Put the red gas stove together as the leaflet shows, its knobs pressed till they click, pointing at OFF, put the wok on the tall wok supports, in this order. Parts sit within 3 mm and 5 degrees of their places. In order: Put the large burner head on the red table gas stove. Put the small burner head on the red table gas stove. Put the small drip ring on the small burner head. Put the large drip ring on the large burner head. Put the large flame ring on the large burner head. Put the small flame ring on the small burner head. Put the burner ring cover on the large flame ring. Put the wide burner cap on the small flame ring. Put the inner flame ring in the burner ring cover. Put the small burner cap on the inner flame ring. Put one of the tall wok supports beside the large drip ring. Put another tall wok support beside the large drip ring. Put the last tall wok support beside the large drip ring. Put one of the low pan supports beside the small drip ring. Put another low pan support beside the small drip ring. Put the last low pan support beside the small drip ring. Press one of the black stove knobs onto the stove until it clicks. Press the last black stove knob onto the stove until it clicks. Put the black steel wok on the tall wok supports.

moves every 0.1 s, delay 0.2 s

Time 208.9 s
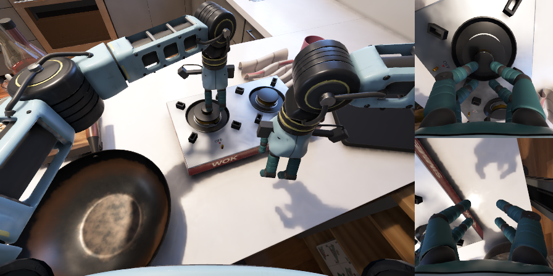C555 R537594301500600500489500401042t519471631i519529631m481528631r481472631e609528279 L507602354503600500496500600019t519518631i519483631m481482631r481517631e444552306 E500555

Ri500501500 L496481497500530500500
L494479495500539500500
L491477493500546500500
L488477491500550500500
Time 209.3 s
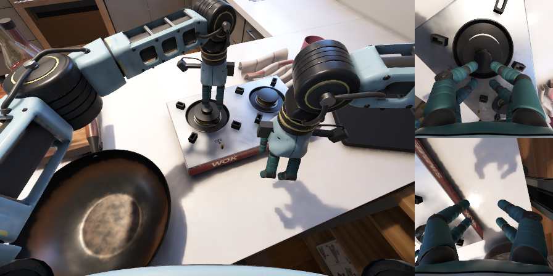C555 R537594301500600500489500401047t519468631i519531631m481531631r481469631e609528279 L506598353503600500517500599020t519518631i519482631m481482631r481518631e444550306 E500555

L486478489500552500500
L484480487500553500500
L482482486501553501500
L481484484500553501500
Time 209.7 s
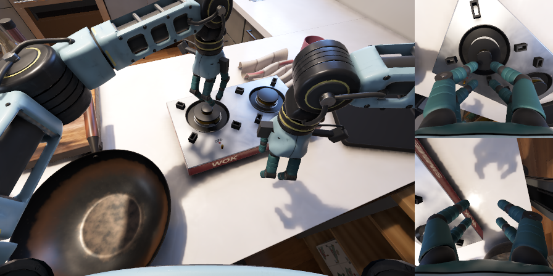C555 R537594301499600500489500401047t519468631i519531631m481531631r481469631e609528279 L503591351502600499566499575020t519518631i519482631m481482631r481518631e441547306 E500555

L480486484500554501500
R499498501500499500500 L479488483500554500500
R500495509500496500500 L478489483500554500500
R500493520500491500500 L478490483500553500500
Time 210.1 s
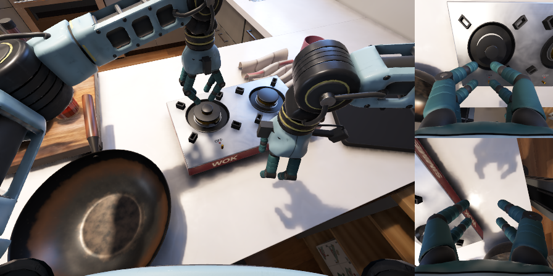C555 R537594301499600500489500401047t519468631i519531631m481531631r481469631e609528279 L497586346501600498597500526020t519518631i519482631m481482631r481518631e434545306 E500555

R500493535500484500500 L478491483501553500500e476490494
R501496548500477500500 L478493483501553499500
R501499559501470500500 L478494482501553499500
R502503565501464499500 L477494482501553498500
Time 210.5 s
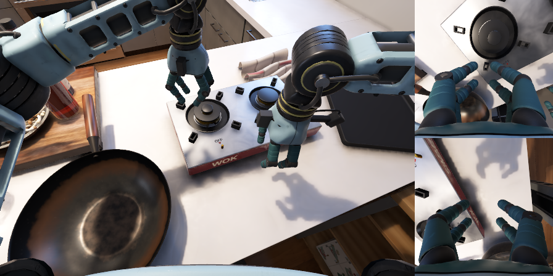C555 R537591310499600499503499400047t519468631i519531631m481531631r481469631e607528282 L489583341500600500592500461020t519518631i519482631m481482631r481518631e424543304 E500555

R502507568501458499500e476507525 L475494480501553499500
R502512567502455500500 L472495478502553499500
R502519559502456500500 L466495473502553499500
R502525548502461500500 L461495469502553499500
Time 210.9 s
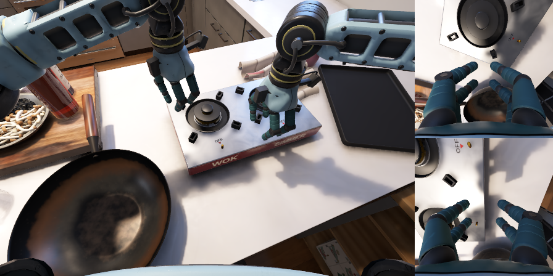C555 R538593329500600498538498408047t519468631i519531631m481531631r481469631e603530287 L483581336502600501561500421020t519518631i519482631m481482631r481518631e417543301 E500555

R501528532502470500500 L459496468502553499500
R500525518502480500500 L461497469502553500500
R500517508 L463498470502553501500
L466498472502552501500
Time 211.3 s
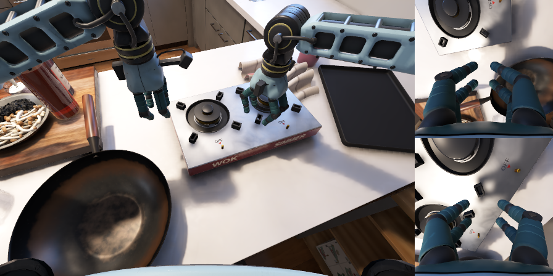C555 R538601344500600498572499430047t519468631i519531631m481531631r481469631e596535294 L471580327504600503507503400020t519518631i519482631m481482631r481518631e404545295 E500555

L469500474501549502500
L472502477500544502500
L477505481499535503500
L483507486499525503500
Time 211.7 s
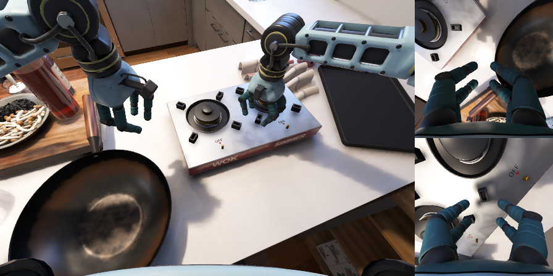C555 R538604345500600500576500435047t519468631i519531631m481531631r481469631e595537295 L461580318505600503452505412020t519518631i519482631m481482631r481518631e393547286 E500555

L490505491499514503500
hold
L499501498499502501500
L500500499
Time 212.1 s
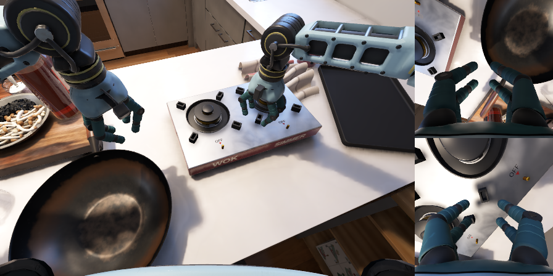C555 R538604345500600500576500435047t519468631i519531631m481531631r481469631e595537295 L455582314503600502430503429020t519518631i519482631m481482631r481518631e388549281 E500555

hold
hold
hold
hold
L500500499
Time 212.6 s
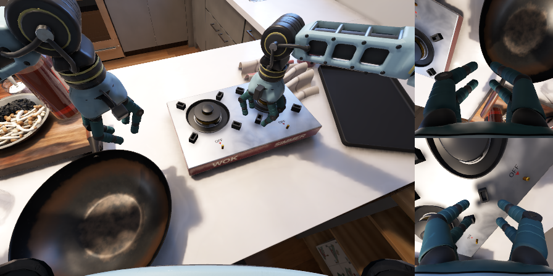C555 R538604345500600500576500435047t519468631i519531631m481531631r481469631e595537295 L455582314502600501430502429020t519518631i519482631m481482631r481518631e388549281 E500555

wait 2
R499493499500508500500t500508500i500492500m500492500r500508500
R499487499500516500500t500512500i500488500m500488500r500511500
R498480499500528500500t500512500i500488500m500488500r500511500
R498476499500536500500t500502499i500496499m500496499r500503499
R496473498500544500500t500506498i500490497m500490497r500510498e494484499
R494471499500549500500t500502500i500497500m500497500r500502500
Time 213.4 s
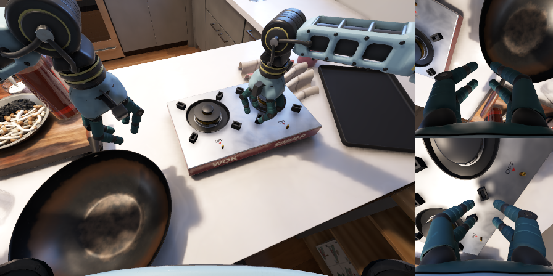C555 R538601345500600500566500425027t519479631i519522631m481522631r481478631e595536295 L455582314502600501430502429020t519518631i519482631m481482631r481518631e388549281 E500555

R490471499500551500500t500507499i500491498m500491498r500509498
R487471499500552500500t500510497i500487495m500487495r500513495
R484474499500551500500t500501500i500498500m500498500r500502500
R481477499500549500500t500496502i500506503m500506503r500495503
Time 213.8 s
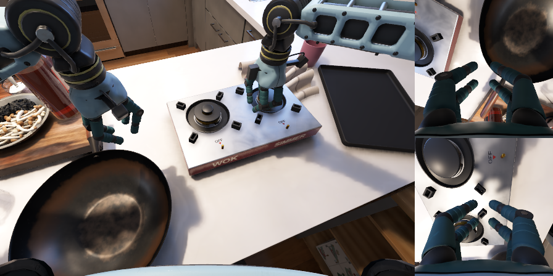C555 R536592345500600500521500402017t519483630i519516630m481516630r481483630e593531294 L455582314502600501430502429020t519518631i519482631m481482631r481518631e388549281 E500555

R475481499501540501500
R470484499501530501500i500507502m500507502
R468489499501519502500
R470493499501511502500r500499500
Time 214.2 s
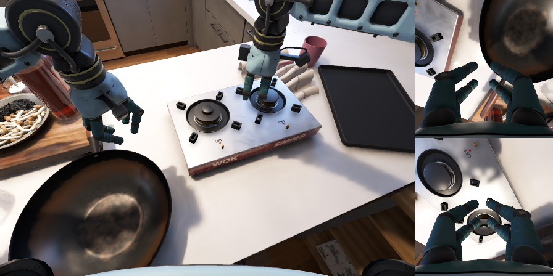C555 R529584346500600500464500407017t519483631i519516631m481516631r481484631e587526296 L455582314502600501430502429020t519518631i519482631m481482631r481518631e388549281 E500555

R480497499
hold
R497499499500501500500
hold
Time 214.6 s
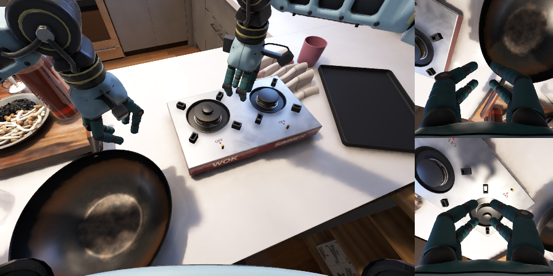C555 R521582346499600501452500412020t519482631i519518631m481518631r481482631e582525297 L455582314502600501430502429020t519518631i519482631m481482631r481518631e389549281 E500555

hold
hold
B500501501
B499505503
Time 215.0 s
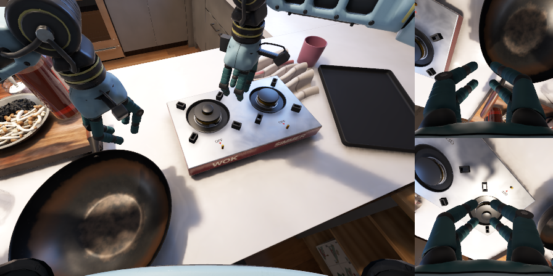C555 R520582346499600501452500412020t519482631i519518631m481518631r481482631e581525297 L455582314502600501430502429020t519518631i519482631m481482631r481518631e388549281 E500555

B499510507
B498515512
B497521516
L497500499 B496526520
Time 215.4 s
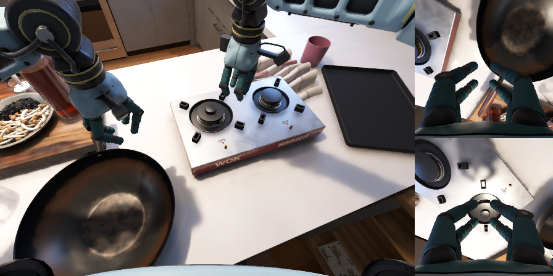C555 R520582346498600501452500412020t519482631i519518631m481518631r481482631e581525297 L455582314502600501430502429020t519518631i519482631m481482631r481518631e388549281 E500555

B496531523
B495536527
B494541531
B493545534
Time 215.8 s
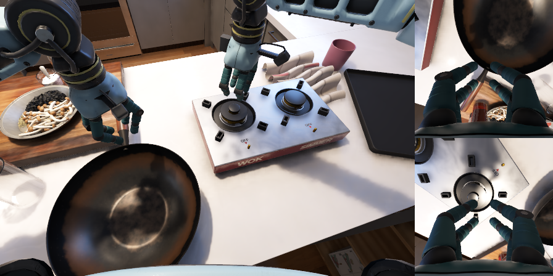C555 R520582346499600501452500412020t519482631i519518631m481518631r481482631e583525297 L455582314502600501430502429020t519518631i519482631m481482631r481518631e390549282 E500555

B493548537
B492552540
B491556543
B490560545
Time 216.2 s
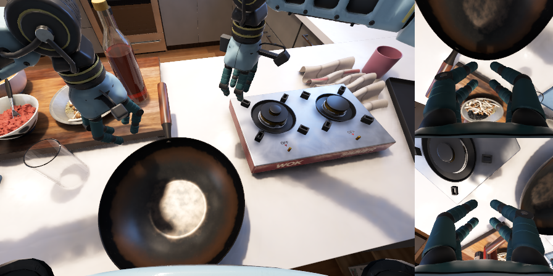C555 R520582346499600501452500412020t519482631i519518631m481518631r481482631e584524296 L455582314502600501430502429020t519518631i519482631m481482631r481518631e392549282 E500555

B490562547
B489564549
B489566551
B489568552
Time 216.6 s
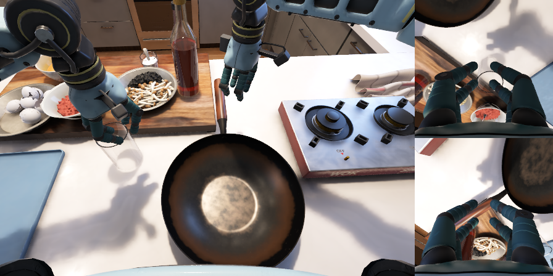C555 R520582346499600501452500412020t519482631i519518631m481518631r481482631e586524296 L455582314502600501430502429020t519518631i519482631m481482631r481518631e393549283 E500555

B489569552
B488570553
B488570554
B488570554
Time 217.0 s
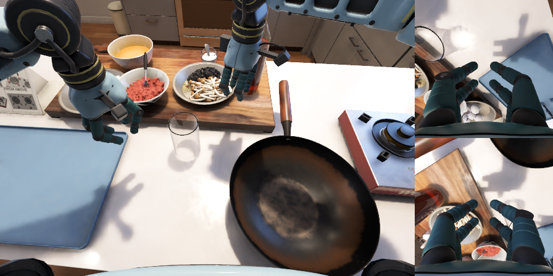C555 R520582346499600501452500412020t519482631i519518631m481518631r481482631e586524296 L455582314502600501430502429020t519518631i519482631m481482631r481518631e393549283 E500555

B488570553
B488569552
B489567551
B489565550
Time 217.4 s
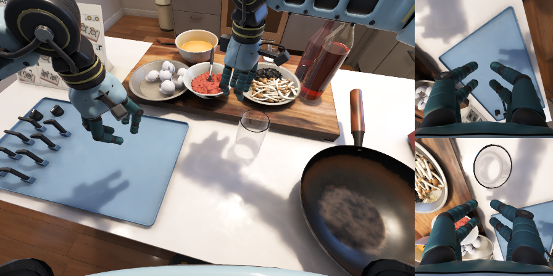C555 R520582346499600501452500412020t519482631i519518631m481518631r481482631e586524296 L455582314502600501430502429020t519518631i519482631m481482631r481518631e393549283 E500555

B490564549
B490561547
B491558544
B491555542
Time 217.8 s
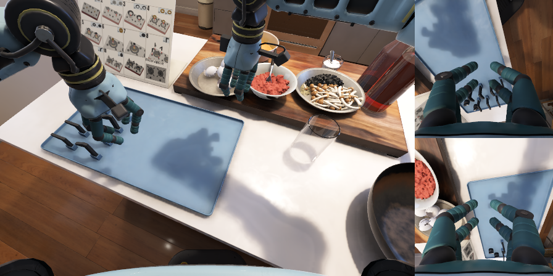C555 R520582346499600501452500412020t519482631i519518631m481518631r481482631e586524296 L455582314502600501430502429020t519518631i519482631m481482631r481518631e393549283 E500555

B492552539
B493548536
B493543533
B494539530
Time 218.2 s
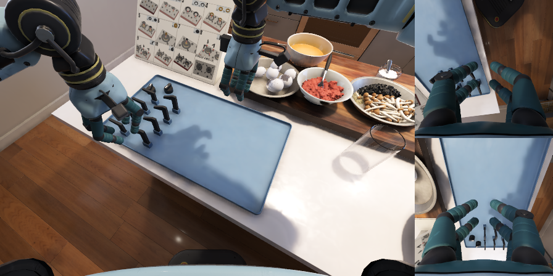C555 R520582346499600501452500412020t519482631i519518631m481518631r481482631e585525297 L455582314503600501430503429020t519518631i519482631m481482631r481518631e392549282 E500555

B495534526
B496530522
B497525518
B498519515
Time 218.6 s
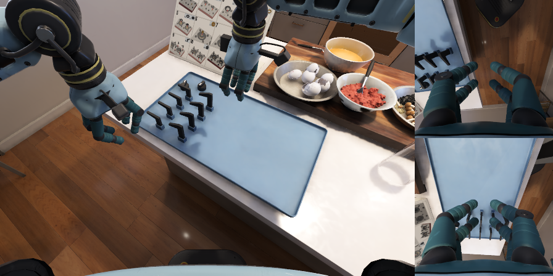C555 R520582346499600501452500412020t519482631i519518631m481518631r481482631e582525297 L455582314503600501430503429020t519518631i519482631m481482631r481518631e389549281 E500555

R502500499 B498513511
B498508507
B499504502
hold
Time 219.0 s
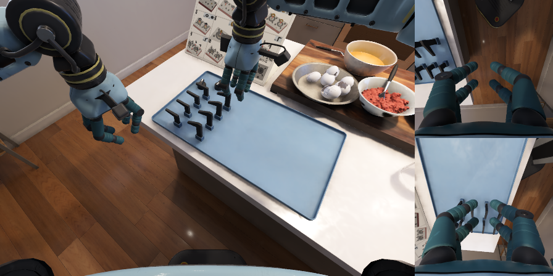C555 R520582346499600501452500412020t519482631i519518631m481518631r481482631e583525297 L455582314503600501430502429020t519518631i519482631m481482631r481518631e390549281 E500555

hold
hold
hold
hold
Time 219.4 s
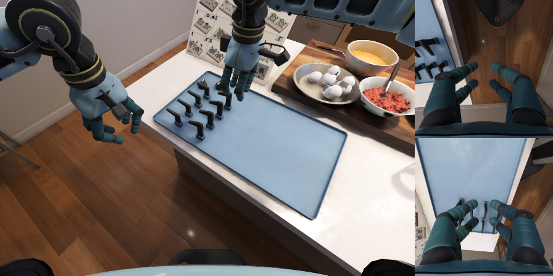C555 R520582346499600501452500412020t519482631i519518631m481518631r481482631e581525297 L455582314502600501430502429020t519518631i519482631m481482631r481518631e388549281 E500555

hold
hold
R500500499
R494504502499500499500
R487509505499500498500
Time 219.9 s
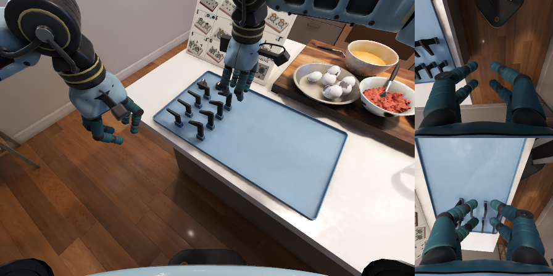C555 R520582346499600501452500412020t519482631i519518631m481518631r481482631e581525298 L455582314502600501430502429020t519518631i519482631m481482631r481518631e388549281 E500555

R478516510499501498500
R471522513
R465528515500504500500
R463533516501507501500
